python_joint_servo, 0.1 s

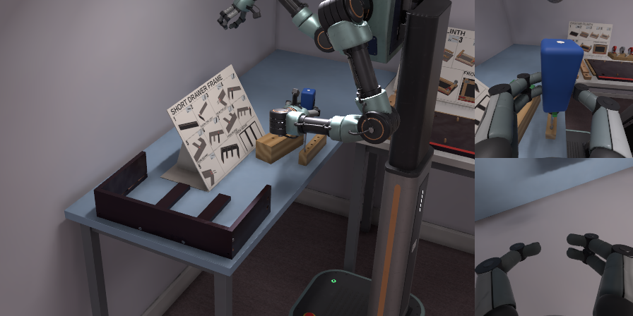R joints 33 -4 95 12 -96 -75, 658 -150 366, 51 28 -81, 6 93 36, 36, tips 0 -27 129, 12 26 131, -12 26 131. L joints -33 5 114 82 -82 -7, 247 29 219, 6 -97 -23, -100 -7 1, 35, tips 0 29 146, 12 -23 145, -12 -23 144. Torso joints 935. Base. Camera -588 1986 1270, 42 -75 -51, -87 -49 0
right.servo_j([0.580, -0.072, 1.666, 0.209, -1.679, -1.301])
right.gripper.move(0.036)
right.move_thumb(0.000, -0.027, 0.129)
right.move_index(0.012, 0.026, 0.131)
right.move_middle(-0.012, 0.026, 0.131)
left.servo_j([-0.572, 0.084, 1.993, 1.428, -1.439, -0.122])
left.gripper.move(0.035)
left.move_thumb(0.000, 0.029, 0.146)
left.move_index(0.012, -0.023, 0.145)
left.move_middle(-0.012, -0.023, 0.144)
torso.move(0.935)
base.move(0.000, 0.000, 0.000)

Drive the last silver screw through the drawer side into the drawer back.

left.servo_j([-0.570, 0.081, 1.989, 1.426, -1.440, -0.124])
left.gripper.move(0.021)
left.move_thumb(0.000, -0.010, 0.128)
left.move_index(0.012, 0.009, 0.129)
left.move_middle(-0.012, 0.010, 0.128)
